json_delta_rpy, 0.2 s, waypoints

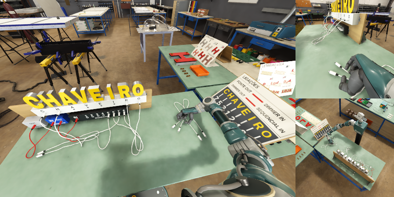R 445 -337 35, -42 40 -81, 66 75 3, 10, tips 17 29 106, 17 65 108, 6 44 74, -10 40 66, -21 39 59. Base. Head -11 46. Camera 132 -22 667, 68 -14 -72, -20 -98 0

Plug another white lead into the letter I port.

{"arm": {"position": {"x": -8.2, "y": 9.5, "z": -1.5}, "thumb": {"thumb_x": -0.4, "thumb_y": -0.3, "thumb_z": 0.3}, "index": {"index_x": -0.4, "index_y": 0.1, "index_z": -0.1}, "middle": {"middle_x": 0.0, "middle_y": 0.4, "middle_z": -0.2}, "ring": {"ring_x": -0.3, "ring_y": 0.2, "ring_z": -0.9}, "little": {"little_x": 0.4, "little_y": 0.0, "little_z": -0.4}}, "head": {"pan": 0.1, "tilt": 0.0}}
